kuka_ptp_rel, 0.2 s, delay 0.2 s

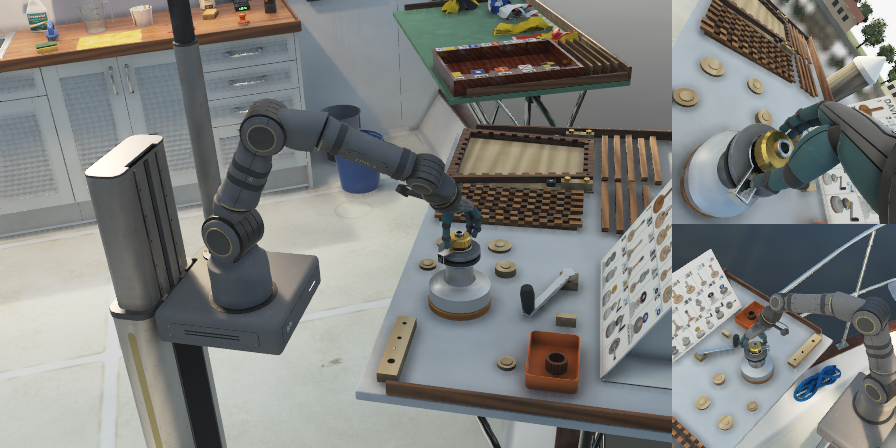R joints 12 18 19 99 32 44 -69, 510 129 165, 0 0 -100, 57 82 0, 58, tips 12 4 105, 18 74 105, 3 74 105. Torso joints 575. Base. Camera 727 -1302 1003, -28 83 -48, 96 28 -8

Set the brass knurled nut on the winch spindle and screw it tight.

PTP_REL {A1 -3.49, A2 0.34, A3 0.50, A4 -0.34, A5 -1.78, A6 -2.17, A7 4.39}
GRIP(64.0)
SET_thumb({thumb_x 0.0, thumb_y -1.5, thumb_z 0.0})
SET_index({index_x 0.0, index_y 1.4, index_z 0.0})
SET_middle({middle_x 0.0, middle_y 1.1, middle_z 0.0})
